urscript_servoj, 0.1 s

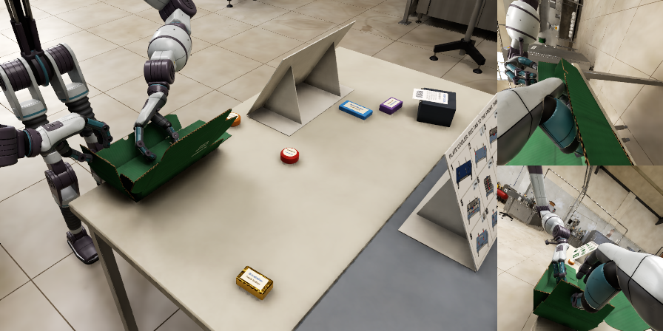R joints 30 36 -21 90 105 -76 -72, 600 -162 951, 1 50 -86, 3 86 50, 35, tips 22 30 153, 30 86 155, 5 85 155. L joints 29 42 -54 109 37 -30 -51, 592 56 824, 70 -4 -71, 1 100 -4, 82, tips 22 -7 153, 30 -109 154, 6 -109 155. Torso joints 569. Base. Camera 1503 -544 1618, -52 57 -63, 74 67 0
servoj([0.5255, 0.6319, -0.3724, 1.5773, 1.8250, -1.3350, -1.2589]) # right
rq_move(180) # right
set_thumb([0.022, 0.030, 0.153]) # right
set_index([0.030, 0.086, 0.155]) # right
set_middle([0.005, 0.085, 0.155]) # right
servoj([0.5023, 0.7342, -0.9443, 1.8954, 0.6514, -0.5311, -0.8910]) # left
rq_move(80) # left
set_thumb([0.022, -0.007, 0.153]) # left
set_index([0.030, -0.109, 0.154]) # left
set_middle([0.006, -0.109, 0.155]) # left
set_torso([0.569])
set_base([0.000, 0.000, 0.0000])

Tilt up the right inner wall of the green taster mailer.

servoj([0.5762, 0.6236, -0.3876, 1.5149, 1.8388, -1.4020, -1.3018]) # right
rq_move(183) # right
set_thumb([0.022, 0.032, 0.153]) # right
servoj([0.5111, 0.7207, -0.9531, 1.8856, 0.6334, -0.5726, -0.8922]) # left
set_index([0.036, -0.110, 0.155]) # left
set_torso([0.568])
set_base([0.000, 0.000, 0.0002])
